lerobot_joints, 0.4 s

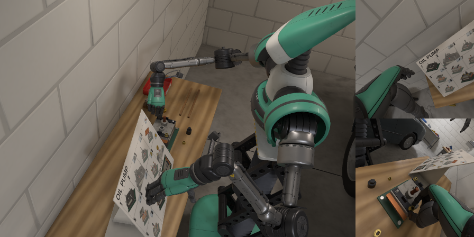R joints 47 38 -50 80 91 -80 -73, 472 -144 88, 0 0 -100, -18 98 0, 5, tips 16 31 123, 16 59 124, 7 44 68, -10 41 60, -22 41 54. L joints 2 57 41 118 66 -101 4, 372 465 342, 0 0 -100, -100 0 0, 96, tips 15 12 123, 21 -106 124, 4 -106 125, -13 -107 122, -28 -104 102. Torso joints 370. Base. Camera 390 1023 1132, 0 -74 -67, -99 -9 11
{"right_j1.pos": 47.5, "right_j2.pos": 37.8, "right_j3.pos": -50.1, "right_j4.pos": 79.5, "right_j5.pos": 91.0, "right_j6.pos": -80.4, "right_j7.pos": -73.5, "right_grip.pos": 5, "right_thumb_x.pos": 15.8, "right_thumb_y.pos": 31.5, "right_thumb_z.pos": 123.4, "right_index_x.pos": 16.3, "right_index_y.pos": 58.9, "right_index_z.pos": 124.1, "right_middle_x.pos": 6.7, "right_middle_y.pos": 43.5, "right_middle_z.pos": 67.5, "right_ring_x.pos": -10.1, "right_ring_y.pos": 41.3, "right_ring_z.pos": 60.1, "right_little_x.pos": -22.1, "right_little_y.pos": 40.6, "right_little_z.pos": 54.3, "left_j1.pos": 1.7, "left_j2.pos": 56.6, "left_j3.pos": 41.1, "left_j4.pos": 117.7, "left_j5.pos": 66.2, "left_j6.pos": -101.2, "left_j7.pos": 3.9, "left_grip.pos": 100, "left_thumb_x.pos": 15.0, "left_thumb_y.pos": 12.0, "left_thumb_z.pos": 123.1, "left_index_x.pos": 21.1, "left_index_y.pos": -105.6, "left_index_z.pos": 124.2, "left_middle_x.pos": 4.0, "left_middle_y.pos": -106.2, "left_middle_z.pos": 125.3, "left_ring_x.pos": -12.6, "left_ring_y.pos": -106.9, "left_ring_z.pos": 121.5, "left_little_x.pos": -28.1, "left_little_y.pos": -104.4, "left_little_z.pos": 102.2, "t1.pos": 369.6, "forward.pos": 0.0, "left.pos": 0.0, "turn_left.pos": 0.0}

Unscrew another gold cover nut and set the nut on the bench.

{"right_j1.pos": 44.3, "right_j2.pos": 40.9, "right_j3.pos": -48.6, "right_j4.pos": 85.2, "right_j5.pos": 88.4, "right_j6.pos": -74.4, "right_j7.pos": -63.2, "right_grip.pos": 5, "right_thumb_x.pos": 15.6, "right_thumb_y.pos": 33.1, "right_thumb_z.pos": 122.9, "right_index_x.pos": 16.2, "right_index_y.pos": 59.8, "right_index_z.pos": 124.2, "right_middle_x.pos": 6.6, "right_middle_y.pos": 43.5, "right_middle_z.pos": 67.6, "right_ring_x.pos": -10.6, "right_ring_y.pos": 41.5, "right_ring_z.pos": 59.5, "right_little_x.pos": -21.3, "right_little_y.pos": 40.7, "right_little_z.pos": 54.2, "left_j1.pos": 1.7, "left_j2.pos": 56.6, "left_j3.pos": 41.2, "left_j4.pos": 117.8, "left_j5.pos": 66.2, "left_j6.pos": -101.3, "left_j7.pos": 3.9, "left_grip.pos": 100, "left_thumb_x.pos": 15.0, "left_thumb_y.pos": 12.0, "left_thumb_z.pos": 123.1, "left_index_x.pos": 21.1, "left_index_y.pos": -105.6, "left_index_z.pos": 124.2, "left_middle_x.pos": 4.0, "left_middle_y.pos": -106.2, "left_middle_z.pos": 125.3, "left_ring_x.pos": -12.6, "left_ring_y.pos": -106.9, "left_ring_z.pos": 121.5, "left_little_x.pos": -28.2, "left_little_y.pos": -104.4, "left_little_z.pos": 102.2, "t1.pos": 369.7, "forward.pos": 0.0, "left.pos": 0.0, "turn_left.pos": 0.0}
